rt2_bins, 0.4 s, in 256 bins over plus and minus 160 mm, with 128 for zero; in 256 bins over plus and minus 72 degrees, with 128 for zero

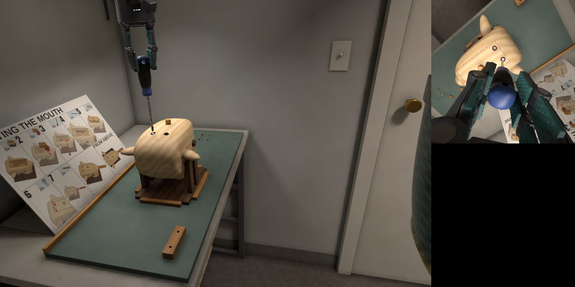R 748 -246 1230, 0 0 -100, 69 73 0, 31. Base. Camera 293 341 1329, 37 -83 -42, -92 -39 -4

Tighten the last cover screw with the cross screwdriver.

0 127 126 128 129 128 207 255 128 128 128
